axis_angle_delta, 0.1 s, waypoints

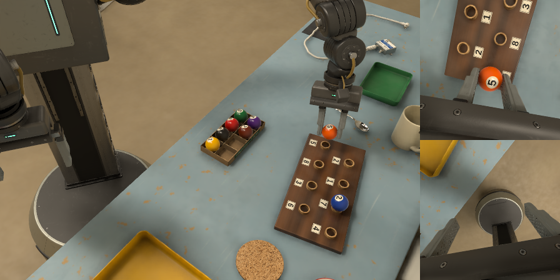R 457 8 995, 0 0 -100, 0 -100 0, 110. L 416 670 851, 30 -8 -95, -62 -78 -13, 36. Camera 965 197 1554, -64 19 -75, 28 96 0

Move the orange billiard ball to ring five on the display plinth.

right position: 0.0 0.0 0.0
left position: 0.0 0.0 -2.7; rotation: 0.53 0.13 -0.84 0.5; gripper: 2.6
